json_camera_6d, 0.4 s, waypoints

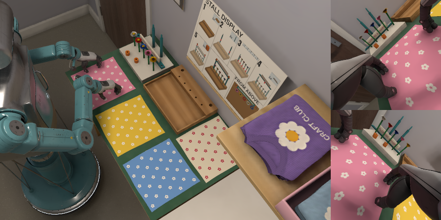R -279 -78 1646, 1 50 87, 84 -47 26, 52, tips 15 14 124, 21 80 125, 4 81 125. L -384 -222 1728, 0 50 87, -85 46 -27, 51, tips 15 -14 124, 21 -80 125, 4 -81 126. Base. Camera 1399, 2 -51 -86
{"right": {"position": [-0.279, -0.078, 1.646], "rotation": [-0.537, -0.729, 0.425, 0.844, -0.469, 0.261], "gripper": 0.052, "thumb": [0.015, 0.014, 0.124], "index": [0.021, 0.080, 0.125], "middle": [0.004, 0.081, 0.125]}, "left": {"position": [-0.384, -0.222, 1.728], "rotation": [0.534, 0.733, -0.422, -0.846, 0.461, -0.269], "gripper": 0.051, "thumb": [0.015, -0.014, 0.124], "index": [0.021, -0.080, 0.125], "middle": [0.004, -0.081, 0.126]}, "base": [0.000, 0.000, 0.000]}

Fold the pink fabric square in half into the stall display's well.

{"right": {"position": [-0.279, -0.077, 1.648], "rotation": [-0.537, -0.729, 0.425, 0.844, -0.469, 0.262], "gripper": 0.052, "thumb": [0.015, 0.013, 0.124], "index": [0.021, 0.080, 0.125], "middle": [0.004, 0.081, 0.125]}, "left": {"position": [-0.385, -0.220, 1.731], "rotation": [0.534, 0.733, -0.422, -0.846, 0.461, -0.270], "gripper": 0.052, "thumb": [0.015, -0.013, 0.124], "index": [0.021, -0.080, 0.125], "middle": [0.004, -0.080, 0.125]}, "base": [0.000, 0.000, 0.000]}
